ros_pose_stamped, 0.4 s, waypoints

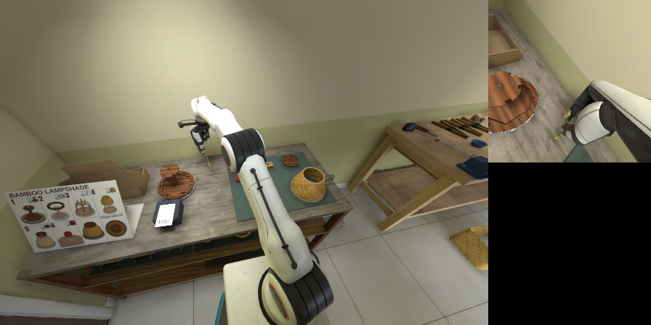R 781 244 196, -27 -6 -96, 89 38 -27, 0, tips 21 52 177, 23 81 178, 10 64 89, -14 60 79, -31 60 72. Base. Camera 23 142 822, 69 -14 -71, -19 -98 0
pose: {position: {x: 0.7806, y: 0.2442, z: 0.1965}, orientation: {x: -0.548, y: -0.825, z: 0.101, w: 0.094}}
gripper: {position: 0.0000}
thumb: {thumb_x: 0.0213, thumb_y: 0.0525, thumb_z: 0.1765}
index: {index_x: 0.0233, index_y: 0.0806, index_z: 0.1784}
middle: {middle_x: 0.0095, middle_y: 0.0639, middle_z: 0.0889}
ring: {ring_x: -0.0141, ring_y: 0.0600, ring_z: 0.0795}
little: {little_x: -0.0312, little_y: 0.0595, little_z: 0.0721}
base: {forward: 0.0000, left: 0.0000, turn_left: 0.000}

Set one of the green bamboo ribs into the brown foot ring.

pose: {position: {x: 0.7782, y: 0.3413, z: 0.1892}, orientation: {x: -0.360, y: -0.931, z: 0.016, w: 0.062}}
thumb: {thumb_x: 0.0224, thumb_y: 0.0627, thumb_z: 0.1736}
index: {index_x: 0.0247, index_y: 0.0703, index_z: 0.1752}
middle: {middle_x: 0.0095, middle_y: 0.0639, middle_z: 0.0887}
ring: {ring_x: -0.0145, ring_y: 0.0596, ring_z: 0.0799}
little: {little_x: -0.0306, little_y: 0.0595, little_z: 0.0721}
base: {forward: 0.0001, left: 0.0000, turn_left: 0.000}
